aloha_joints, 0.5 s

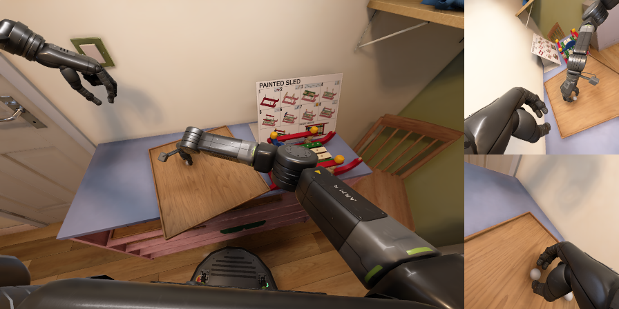R joints 71 -12 -87 61 46 -56 40, 493 226 34, -1 -1 -100, 76 65 -1, 30, tips 15 24 124, 23 69 125, 6 70 126, -10 40 66, -21 39 60. L joints 94 67 -62 79 110 -91 -38, 476 400 337, -1 0 -100, -57 82 0, 16, tips 15 -31 125, 24 -62 126, 7 -62 125, -10 -40 66, -21 -39 60. Torso joints 297. Base. Head 3 49. Camera 89 8 582, 63 3 -78, 5 -100 0
[1.635, 1.178, -1.082, 1.380, 1.912, -1.586, -0.660, 0.17, 0.015, -0.031, 0.125, 0.024, -0.062, 0.126, 0.007, -0.062, 0.125, -0.010, -0.040, 0.066, -0.021, -0.039, 0.060, 1.231, -0.206, -1.522, 1.058, 0.795, -0.977, 0.700, 0.31, 0.015, 0.024, 0.124, 0.023, 0.069, 0.125, 0.006, 0.070, 0.126, -0.010, 0.040, 0.066, -0.021, 0.039, 0.060, 0.297, 0.000, 0.000, 0.000, 0.052, 0.849]

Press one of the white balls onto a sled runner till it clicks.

[1.635, 1.178, -1.082, 1.380, 1.912, -1.586, -0.660, 0.17, 0.016, -0.031, 0.125, 0.024, -0.063, 0.126, 0.007, -0.062, 0.125, -0.010, -0.040, 0.065, -0.021, -0.039, 0.059, 1.209, -0.211, -1.530, 1.037, 0.778, -0.954, 0.698, 0.32, 0.015, 0.025, 0.124, 0.024, 0.069, 0.125, 0.006, 0.069, 0.125, -0.009, 0.040, 0.066, -0.021, 0.039, 0.060, 0.297, 0.000, 0.000, 0.000, 0.053, 0.849]
